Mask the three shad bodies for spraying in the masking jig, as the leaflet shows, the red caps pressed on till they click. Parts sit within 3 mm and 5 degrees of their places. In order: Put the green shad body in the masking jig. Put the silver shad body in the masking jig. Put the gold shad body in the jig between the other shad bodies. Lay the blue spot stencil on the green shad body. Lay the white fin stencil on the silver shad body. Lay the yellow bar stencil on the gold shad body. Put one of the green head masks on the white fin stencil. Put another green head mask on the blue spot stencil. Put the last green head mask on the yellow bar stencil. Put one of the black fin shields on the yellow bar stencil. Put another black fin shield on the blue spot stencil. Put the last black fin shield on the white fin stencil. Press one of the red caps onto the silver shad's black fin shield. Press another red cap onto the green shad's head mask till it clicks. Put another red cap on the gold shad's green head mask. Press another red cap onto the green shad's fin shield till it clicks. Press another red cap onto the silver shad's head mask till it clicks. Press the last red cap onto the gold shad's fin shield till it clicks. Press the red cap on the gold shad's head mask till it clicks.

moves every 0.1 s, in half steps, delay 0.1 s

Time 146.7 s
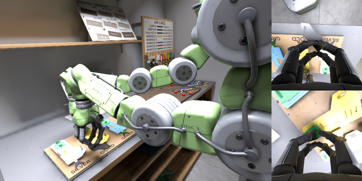C516 R424592419500600500535500406006t518492646i518514646m482506645r482495646e500534412 L449585380500600500436500424007t518510647i518487647m482495645r482507646e509539334

R502510499
R502510499
R502510499
R502510499
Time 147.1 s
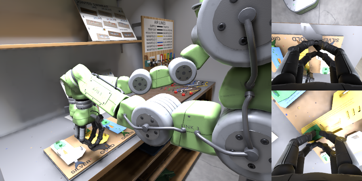C516 R424595419500600500534500406006t518492646i518514646m482506645r482495646e501536412 L449585380500600500436500424007t518510647i518487647m482495645r482507646e509539334

R502506499
hold
hold
Rt500506498i500492497m500493497r500507497
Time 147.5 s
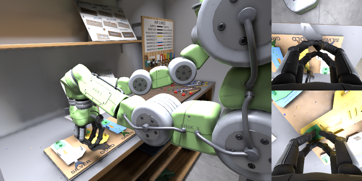C516 R424597419500600500535500406006t518492646i518514646m482506645r482495646e501536412 L449585380500600500436500424007t518510647i518487647m482495645r482507646e509539334

Rt500501500i500499500m500499500r500501500
Rt500499500i500501500m500501500r500499500
Rt500498500i500502500m500501500r500498500
Rt500498499m500502499r500498499
Rt500497500i500503500m500503500r500498500
Rt500492500i500508500m500508500r500491500
Rt500492501i500509501m500508501r500490501
Rt500492501i500509501m500507501
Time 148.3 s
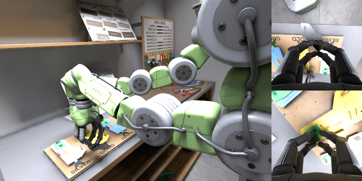C516 R424597419500600500534500406013t518488646i518517646m482511646r482491646e501536412 L449585380500600500436500424007t518510647i518487647m482495645r482507646e509539334

Rt500494501i500503501
R502492499i500498500
R502478499t500496500i500495500
R505460509t500500499i500494500m500501500 L498498513
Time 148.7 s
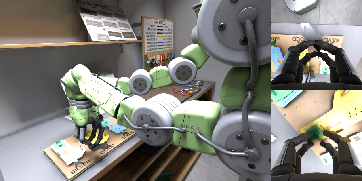C516 R424596419500600500534500406028t518480647i518524647m482517647r482483647e501536412 L449585380500600500436500424007t518510647i518487647m482495645r482507646e509539334

R512444526t500503500 L491498538
R525448555 L482500564500498500500
R537468587 L478500584500496500500i499510496r500493497
R546488607 L475500596501496502500t500492496i499512495m500507496r500491496
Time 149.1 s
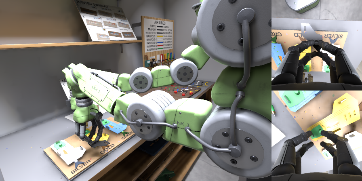C516 R426587424499600500535501406021t518481647i518519647m482518647r482483647e502534414 L447585387500600500436500423007t518510647i518487647m482495645r482507646e505537339

R549496612 L474500598t500491496i499514494m500509496r500489495
R548496607 L476504591501498502500t500490495i499515493m500511495r500488494
R545496597 L480510577503498501500t500489495i499517493m500512495r500486494
R538496582 L486518557t500488495i499518492m500513494r500485493
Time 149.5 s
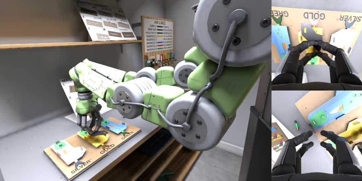C516 R435585446500600500534500406020t518482647i518518647m482518647r482482647e508535424 L441586407501600499438499422006t518509647i518487647m482495645r482507646e496531353

R529498560 L490526530503498503500i499518492
R518498536 L495522512i499518492
L501512502i499518492
Lt500490496i499516494m500511495r500487494
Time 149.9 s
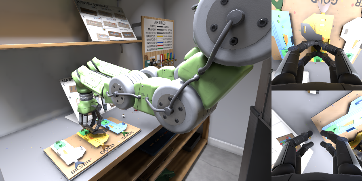C516 R441585460500600500535500406020t518482647i518518647m482518647r482482647e511535430 L438591415500600499439499421006t518509647i518488647m482495645r482506646e492529360

Lt500493497i499511496m500506497r500492496
Lt500494497i499509497m500504498r500494497
Li499509496
Li499509496
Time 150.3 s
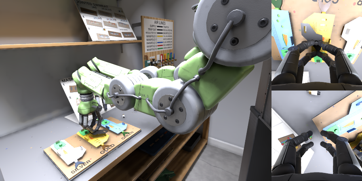C516 R441585461500600500534500406020t518482647i518518647m482518647r482482647e511535430 L439591415500600500439500421007t518510647i518487647m482495645r482507646e493529359

R503496497 L501498496i499509496
Li499509497
Li499509497
L503498497i499510497
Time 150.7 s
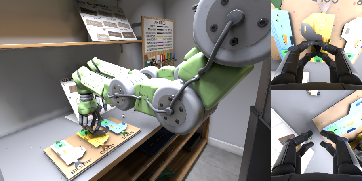C516 R441585461500600500534500406020t518482647i518518647m482518647r482482647e511535430 L438591415500600500439500421007t518510647i518487647m482494645r482507646e493529359

Li499510496
L501496497t500494498i499510496
L501486497
L503480497i499510497
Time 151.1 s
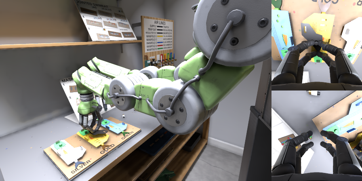C516 R441585461500600500534500406020t518482647i518518647m482518647r482482647e511535430 L438591415500600500439500421007t518510647i518487647m482494645r482507646e493529359

L503492497499500498500i499509496
L503510497i499509496
L501518497i499509496
L501516497i499509497
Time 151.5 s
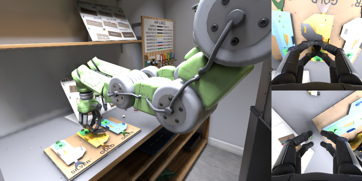C516 R441585460500600500534500406020t518482647i518518647m482518647r482482647e511535430 L439590415500600499439500421007t518510647i518487647m482494645r482507646e492528360

L501512497i499509497
L501510497i499509497
R503498497 L503510497i499509496
L503512497i499510496
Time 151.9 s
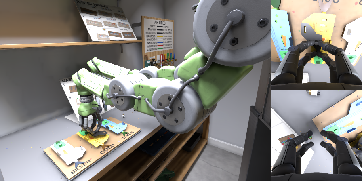C516 R441585461500600500534500406020t518482647i518518647m482518647r482482647e511535430 L439593415501600499439500421007t518510647i518487647m482494645r482507646e492530360

L503512497i499510496
L501510497i499509497
L501506497i499509497
Li499509497
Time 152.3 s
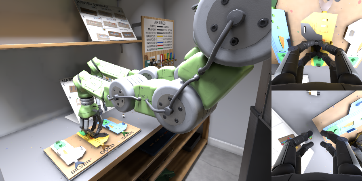C516 R441585460500600500534500406020t518482647i518518647m482518647r482482647e511535430 L439596415501600499439500421007t518510647i518487647m482494645r482507646e492531360

Li499509496
Li499509496
Rt500498500i500502500m500502500r500497500 Lt500495498i499507498m500504499r500495498
Rt500496500i500504500m500505500r500495500 Lt500498499i500502499m500501499r500498499
Lt500501500i500499500m500499500r500501500
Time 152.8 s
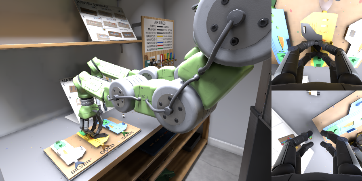C516 R441585460500600500534500406022t518481647i518519647m482519647r482481647e511535430 L439596415500600499439500421007t518510647i518487647m482494646r482507646e492531360

Rm500503500 Lt500502500i500499500m500499500r500501500
Lt500502500i500498500m500498500r500502500
Lt500503500i500498500m500497500r500503500
Lt500506500i500494500m500493500r500507500
Lt500508500i500492500m500491501r500508500
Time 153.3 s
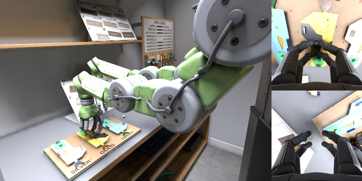C516 R441585460500600500534500406028t518478647i518522647m482522647r482478647e511535430 L439596415501600499439500421011t518512647i518485647m482492645r482509646e492531360

Lt500508500i500492500m500492501
Lt500503500i500493500r500504501
R506498500500496500500 L501496497t500499500
R526498515500472500500 L501486497r500502500
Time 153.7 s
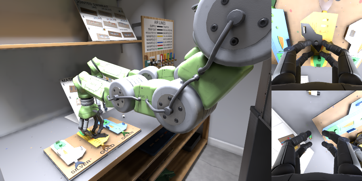C516 R441585460500600500534500406028t518478647i518522647m482522647r482478647e511535430 L439596415501600499439500421027t518520647i518478647m482484646r482516646e492531360

R548498533500444500500 L503474497i500501500m500499500
R566498544500426500500 L506456498500492500500i500505500
R574498550500416500500 L510446499500480500500i500507500
R575498554500412500500 L518454499500454500500
